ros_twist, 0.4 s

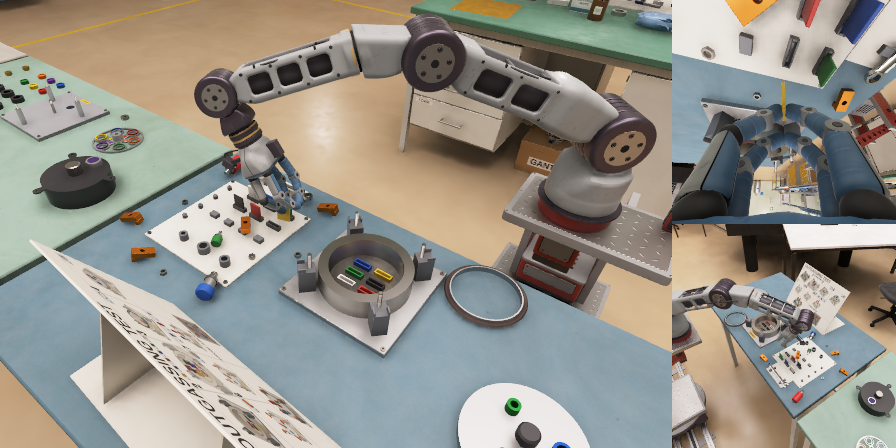R 733 -464 91, -15 48 -86, -95 -31 -1, 0, tips 18 -7 147, 18 8 147, -18 6 146, -18 -6 146. Base. Camera 1280 47 665, -62 -45 -64, -60 80 2

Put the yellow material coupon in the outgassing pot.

twist: {linear: {x: -0.028, y: 0.155, z: 0.036}, angular: {x: -0.07, y: -0.10, z: 1.98}}
gripper: {position: 0.000}
thumb: {thumb_x: 0.000, thumb_y: 0.000, thumb_z: 0.000}
index: {index_x: 0.000, index_y: 0.000, index_z: 0.000}
middle: {middle_x: 0.000, middle_y: 0.000, middle_z: 0.000}
ring: {ring_x: 0.000, ring_y: 0.000, ring_z: 0.000}
cmd_vel: {linear: {x: 0.000, y: 0.000}, angular: {z: 0.000}}
